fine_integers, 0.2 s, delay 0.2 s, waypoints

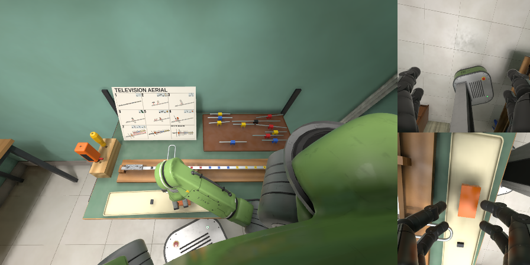R 273 -26 85, 0 0 -100, -97 23 0, 51, tips 18 -33 147, 18 33 147, -18 33 147, -18 -33 147. L 19 541 134, 0 0 -100, 96 -28 0, 126, tips 18 74 147, 18 -74 147, -18 -74 147, -18 74 147. Base. Head -25 55. Camera 95 -29 768, 52 -24 -82, -42 -91 0
27279,-2644,8476,19468,-24641,68,5058,1843,-3326,14664,1842,3332,14670,-1842,3316,14684,-1842,-3312,14699,1872,54101,13430,-25128,-18818,-23,12610,1842,7400,14657,1842,-7407,14654,-1842,-7407,14654,-1842,7408,14654,0,0,0,-4359,9611

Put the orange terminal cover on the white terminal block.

26160,-2858,5433,17470,-26085,76,5100,1847,-3334,14662,1842,3379,14663,-1842,3296,14692,-1842,-3290,14706,1954,54123,13420,-25151,-18794,-61,12610,1842,7401,14657,1842,-7408,14653,-1842,-7408,14653,-1842,7408,14653,36,-15,-7,-4357,9610
